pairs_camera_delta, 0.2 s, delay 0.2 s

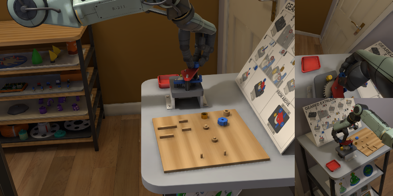R 144 -111 994, 8 89 45, 74 -35 57, 15, tips 20 38 148, 31 72 150, 8 72 149, -13 51 67. Camera 483, -7 -89 -45

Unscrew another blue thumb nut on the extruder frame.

position x=+0 y=+0 z=-1 rotation rx=-2.6 ry=-31.3 rz=-15.3 grip=-15 thumb thumb_x=+3 thumb_y=+35 thumb_z=-14 index index_x=-3 index_y=-17 index_z=-6 middle middle_x=-1 middle_y=-17 middle_z=-8 ring ring_x=+0 ring_y=+0 ring_z=+0
